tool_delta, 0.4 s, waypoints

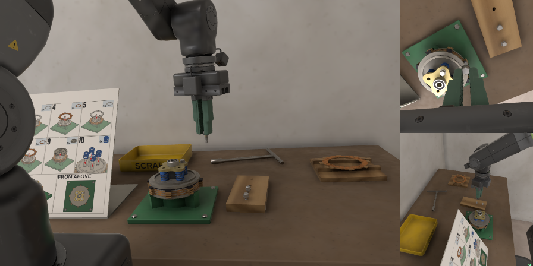R -2 139 688, 0 100 0, 86 0 -52, 8. Base. Camera 1128, -2 21 98, 100 8 0

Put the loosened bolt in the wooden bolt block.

R556548577500501534492 B500500500
